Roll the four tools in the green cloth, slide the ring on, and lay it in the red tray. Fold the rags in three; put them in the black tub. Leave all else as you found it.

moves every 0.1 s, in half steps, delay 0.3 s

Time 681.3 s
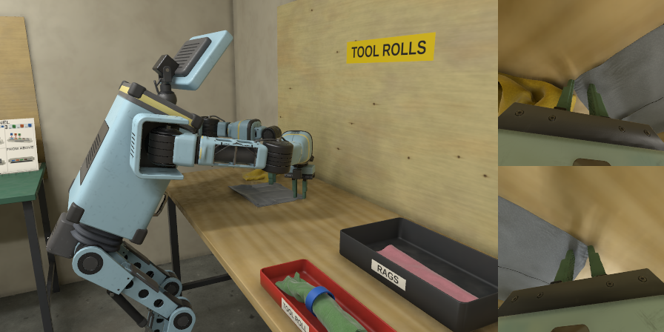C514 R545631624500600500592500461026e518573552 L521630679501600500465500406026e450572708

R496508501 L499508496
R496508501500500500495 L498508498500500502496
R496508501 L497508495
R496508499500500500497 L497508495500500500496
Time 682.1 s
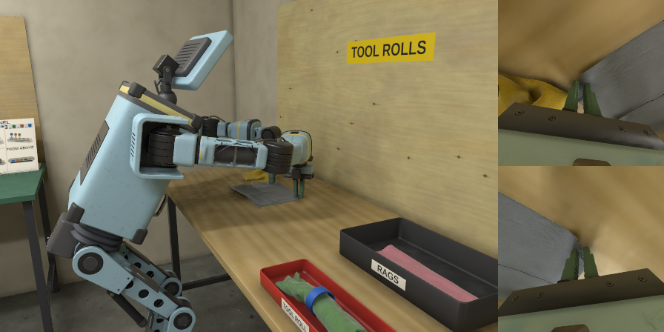C514 R544631625501600500592499461011e518573552 L521630678501600500465501406010e449572708

R496510501 L497508495
R496508501
hold
hold
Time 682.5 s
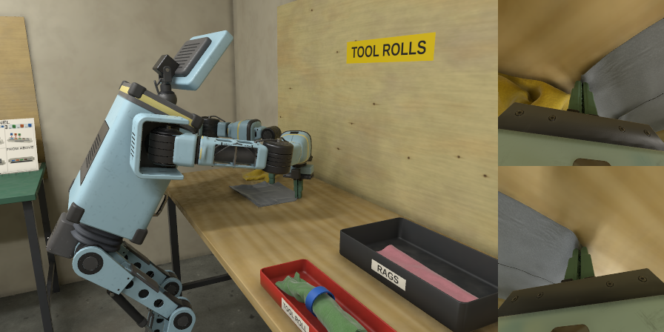C514 R543631625501600500592500461003e518573552 L520630678501600500465501406002e450572708

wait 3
R498500500500498502500 L498502500500498502500
R496492499500496502500 L498492500
R498478500500494500500 L500480498
R498466500500492500500 L500468498498500500500
R498456498504490501500 L501458496496504497500
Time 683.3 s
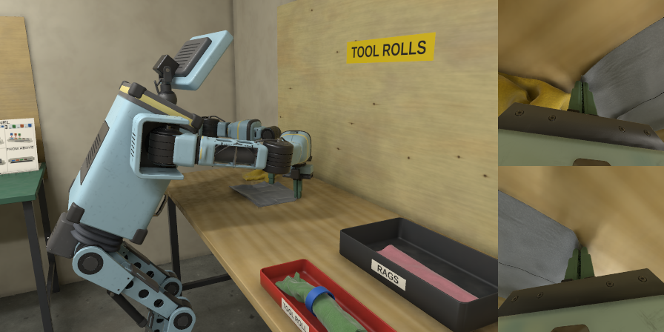C514 R543630625500600500593500462003e518573552 L520629677500600500465500406001e450572708

R499450496508490500500 L501450496495508495500
R497444493513488499500 L501444494494512491500
R498442491515486499500 L499442494490516488500
R499450494515486499500 L499450494491518486500
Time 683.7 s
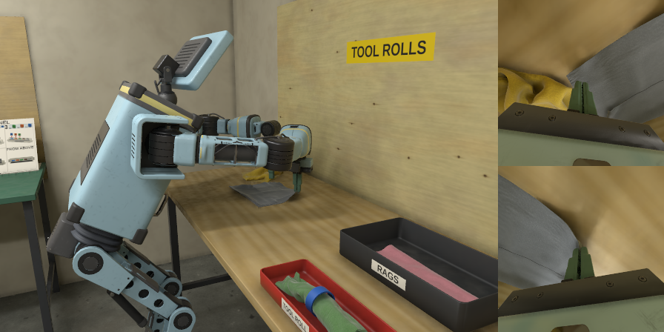C514 R543621624500600503595501469003e519569549 L520621677502600498463499407001e449569709

R498464498515486499500 L501466496492516488500
R498482500 L502484498495510493500
Re501490494
R500502500500500500500 Le498496502
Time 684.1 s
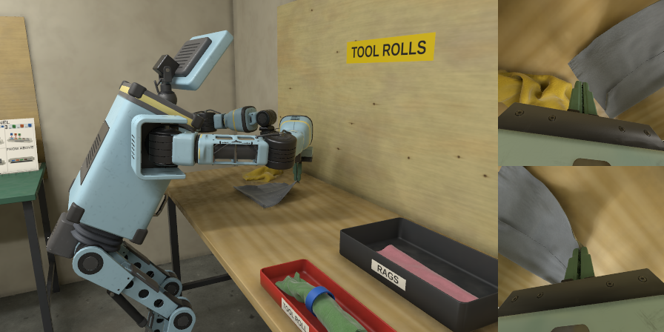C514 R542611623500599514598503479003e520566542 L520610675511599491452497413001e445566713

hold
R500500500
hold
hold
